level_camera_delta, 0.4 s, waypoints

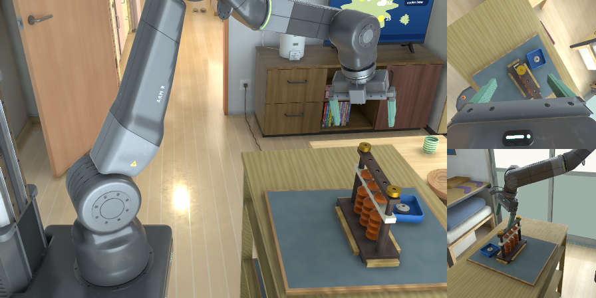R 324 458 915, 27 95 15, 89 -19 -42, 110. Base. Camera 1534, 0 51 86, 100 0 0

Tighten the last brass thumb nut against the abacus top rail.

R482476490517500469500 B500500500
